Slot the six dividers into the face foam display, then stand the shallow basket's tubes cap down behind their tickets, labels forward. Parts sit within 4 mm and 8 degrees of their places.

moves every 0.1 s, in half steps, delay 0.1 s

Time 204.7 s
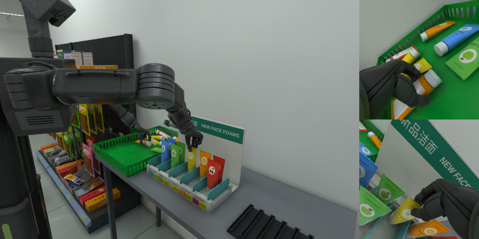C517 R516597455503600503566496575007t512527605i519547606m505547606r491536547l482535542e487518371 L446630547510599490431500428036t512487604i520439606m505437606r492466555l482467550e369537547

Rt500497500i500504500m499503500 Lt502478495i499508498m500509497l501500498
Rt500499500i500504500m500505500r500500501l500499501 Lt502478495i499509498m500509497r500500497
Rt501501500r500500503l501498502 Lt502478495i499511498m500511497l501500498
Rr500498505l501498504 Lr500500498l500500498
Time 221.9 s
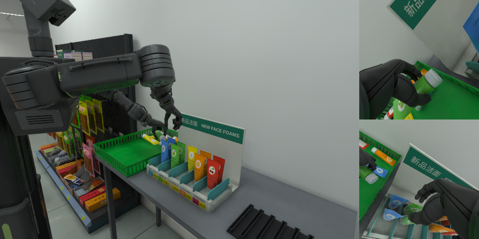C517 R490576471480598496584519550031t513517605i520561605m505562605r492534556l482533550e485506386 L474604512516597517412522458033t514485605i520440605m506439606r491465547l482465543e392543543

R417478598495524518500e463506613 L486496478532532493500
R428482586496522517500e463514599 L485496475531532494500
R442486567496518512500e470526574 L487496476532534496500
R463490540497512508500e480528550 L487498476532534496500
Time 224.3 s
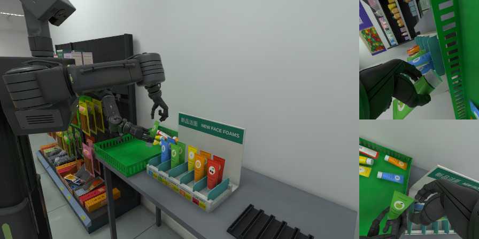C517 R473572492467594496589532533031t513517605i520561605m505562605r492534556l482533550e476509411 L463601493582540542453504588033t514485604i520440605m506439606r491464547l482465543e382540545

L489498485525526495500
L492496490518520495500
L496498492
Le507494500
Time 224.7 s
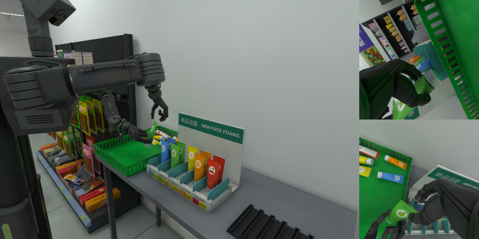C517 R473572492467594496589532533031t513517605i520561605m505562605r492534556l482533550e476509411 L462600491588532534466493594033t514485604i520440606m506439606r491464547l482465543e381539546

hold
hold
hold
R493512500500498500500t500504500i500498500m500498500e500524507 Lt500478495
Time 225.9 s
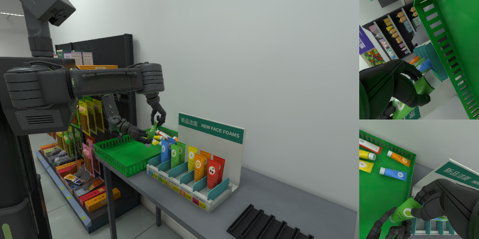C517 R470580493467594494588533534011t512529605i520552605m505551605r492534556l482533550e476517412 L462600490589532534467492594033t513485605i520440605m506439606r491464547l482465543e381538546

Rt500506500i500495500m500495500
Rt500501500i500495500m500500499
Rt500504499i500499500m500498499
Rt501510496i499497498m499496498r500500499l500500499
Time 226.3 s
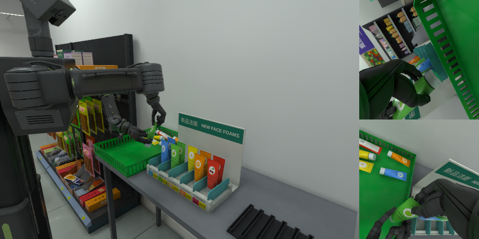C517 R470580493467594494588533535006t512530606i520548606m506549605r492534556l482533550e476517412 L462600490589532534467492594033t513485605i520440605m506439606r491464547l482465543e381538546

Rt501515495i499495498m499494498r500500497l500500498
Rt502517494i499493497m499492497l501500498 Lt500489498i499505499m500506498
Rt502515494l501500498 L497498498t501500500i500500501m500501500
Rr500500498l501501498 Lt500501500i500499500m500499500
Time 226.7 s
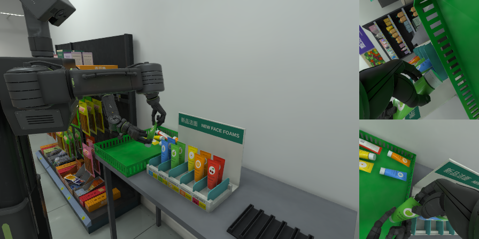C517 R470580493467594494588533535003t512532605i520548605m505548605r492534553l482533548e476517412 L462600490589532534467492594034t513486605i520440606m506439606r491464547l482465543e381538546

Rr500500498 L495498497t500501500i500498500m500498500
L487494494t500501500m500498500
Rr500500498l500500498 L475488487t500502500i500497500m500497500
R498498492501498498500 L459486489497496501500t500504500i500494500m500496500r500502502l500501502
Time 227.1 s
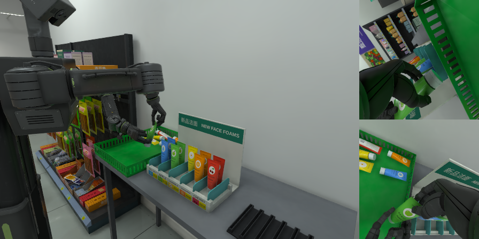C517 R470580493467594494588533535003t513532605i520548605m505547605r492534551l483534546e476517412 L461600490589532534467492594038t513488605i520438606m506436606r491464547l482465543e381538546

R500496486501496498500 L450484499492486502500t500502500i500495500r500501503
R504492466503492495500r500501498l500500498e515482471 L454490514484478501500t499500500r500502506l501502505
R508488442505488489500e521458452 L469498530479470502500t500499500l500500503
R514484417507482483500e529448427 L486504541476466503500t500499500r500500503l500500503
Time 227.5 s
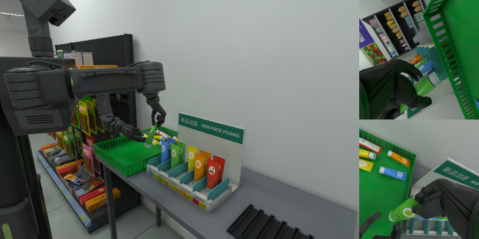C517 R470579490469595494587531538003t513532605i520548605m505547605r492534549l482534544e477516410 L453598491585535539459498591045t513490605i520432606m506432606r491466552l482467547e375537547

R517480395508476481500e534450399 L494508547475462505500t500499500r500500502
R519476382509472480500t501515494m500493496r499501499l500501500 L497508549475462505500r500500502
R519476374509470477500 L497510549475462505500l501500501
R519476372510468475500 L496510551473462503500
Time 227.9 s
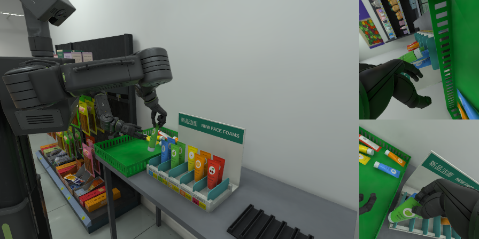C517 R474576472482598496584518551003t513532605i520548605m505547605r492535548l482534543e483507395 L452600500574544550440509580044t513489605i520432606m506432606r491466555l481466549e372537547

R519478372510468475500 L498510552473462503500
R521486383509470477500 L497510554475462505500l500501501
R527500402508474479500 L498508552475462505500
R536522435506480485500 L498508552475462505500
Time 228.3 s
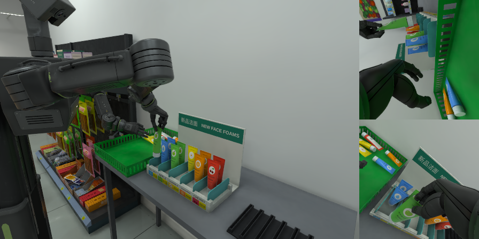C517 R479573450498600501573500568003t513532605i520548605m505548605r491535548l482535543e485505365 L451603511559556558422520559044t513489605i520432606m506432606r491466555l482467550e369537547

R541546473504486491500 L498508552473462503500
R542558502502492494500 L497510554473462503500
R538560522 L497510557475462505500
R529550525 L497510557475462505500
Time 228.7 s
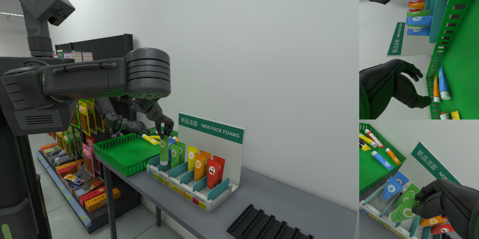C517 R486581447502600503569496572003t513532605i520548605m505548605r491535548l482535543e485510359 L450604519546565560412526539044t513489605i520432606m506432606r491466555l482467550e368536547

R520536521 L497508554475462505500e505486503
R511522512 L497508554474462502500e505486503
L498506552476462503500e501490503
L497508554475462505500e499492502
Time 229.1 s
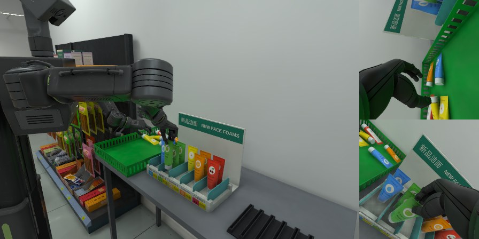C517 R490587451503600503569496573003t513532605i520548605m505548605r491535548l482535543e486515363 L449607529531576558405528514044t513489605i520432606m506432606r491466555l482467550e368534547

L497508554475462505500
L497508557473464503500
L497508557473464503500
L496508555473462503500
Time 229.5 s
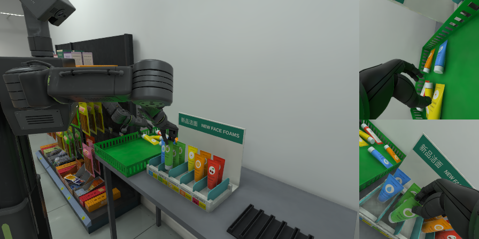C517 R490587451503600503569496572003t513532605i520548605m505548605r491535548l482535543e486515364 L449609539516585550404525488044t513489605i520432606m506432606r491466555l482467550e367533547

L497508554475462505500
L497510554475462505500
L498508555475462505500
L497510557475462505500
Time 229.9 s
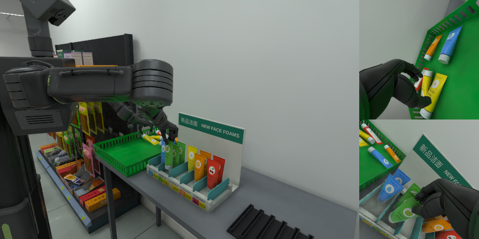C517 R490587451503600503569496572003t513532605i520548605m505548605r491535548l482535543e486515364 L448611549504592538409519463044t513489605i520432606m506432606r491466555l482467550e367531548

L497508557475464505500
L496510558475464505500
L496508558475462505500
L495508553476464503500
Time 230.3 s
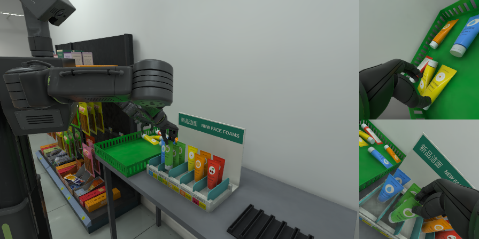C517 R490587451503600503569496572003t513532605i520548605m505548605r491535548l482535543e486515364 L447613558494597523419509442044t513489605i520432606m506432606r491466555l482467550e368531548

L496506544479470502500
L498504530486478503500
L499500516
hold
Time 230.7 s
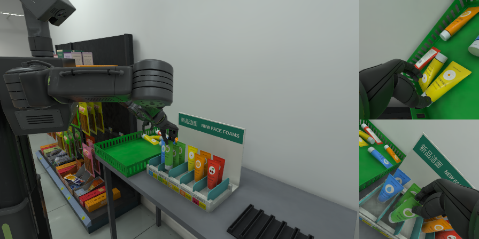C517 R490587451503600503569496572003t513532605i520548605m505548605r491535548l482535543e486515364 L446615566490599510430500428044t513489605i520432606m506432606r491466555l482467550e370531548

Rt501514495i498492497m500492496r500501499l500500499
hold
hold
hold
hold
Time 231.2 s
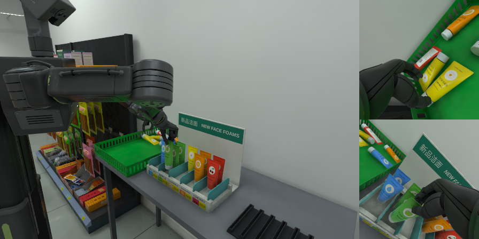C517 R490587451503600503569496572003t513532605i520547605m506547605r491536547l482535542e486515364 L446615566489599510431500427044t513489605i520432606m506432606r491466555l482467550e370531548

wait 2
R499504497 L498510499500496500500
R499510497 L499524502498490499500
R501518498 L498538503498488499500
R501526498 L497546505500488500500e531516497
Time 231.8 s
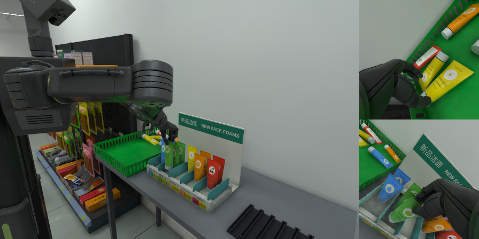C517 R490588451503600503569496573003t513532605i520547605m506547605r491536547l482535542e486516364 L446617566489599509433500426044t513489605i520432606m506432606r491466555l482467550e371531548

R499530497 L496548502
R499532497 L499544502
R498530496e500516507 L498540496
R498524496 L498532496500500500500
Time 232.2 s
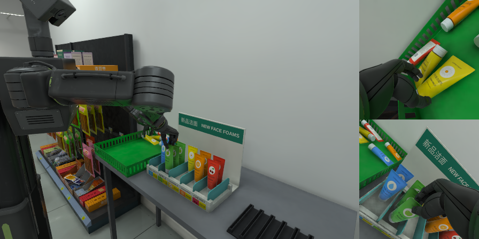C517 R490594452503600503569496573003t513532605i520547605m506547605r491536547l482535542e486520365 L446626567489599508437499422044t513489605i520432606m506432606r491466555l482467550e377535547

R499516497 L498520496
R499510497
hold
hold
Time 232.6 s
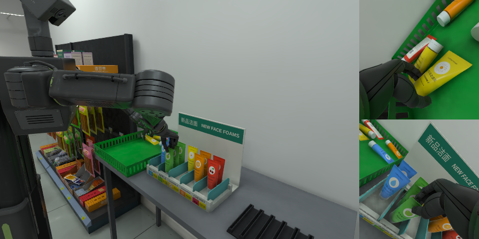C517 R490597452503600503569496572003t513532605i520547605m506547605r491536547l482535542e487521365 L446630567489599508437499422044t513489605i520432606m506432606r491466555l482467550e378537547

hold
Rt502515495i499494498
L501498498
L501496498
L501496498
hold
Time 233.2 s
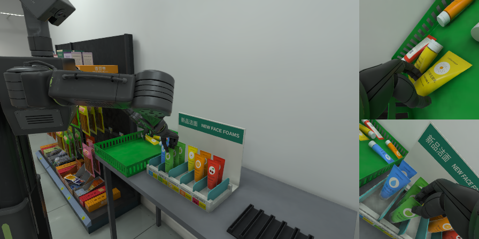C517 R490597452503600503569495572003t513532605i520548605m506547605r491536547l482535542e486521365 L446630567489599508437499422044t513489605i520432606m506432606r491466555l482467550e378537547

hold
R499498497
hold
hold
hold
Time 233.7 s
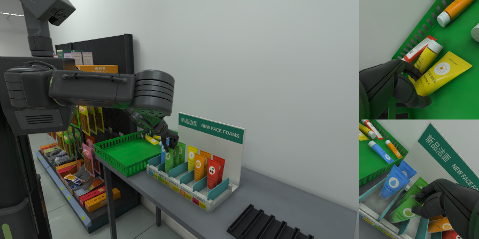C517 R490596452503600503569496572003t513532605i520548605m506547605r491536547l482535542e486521365 L446630567489599508437499422044t513489605i520432606m506432606r491466555l482467550e378537547

R497502498t501512496i499494498m499494497 L499500497t500498500i499502500m499503500
R497504498t500505498i500498499m499497499 Lt500495500i499506500m499506500
Rt500499500i500501500m500501500
Rt500499500 Lt500495500i500506500m500506500
Rt500499500i500502500m501502500 Lt500500499i500501499m500507499
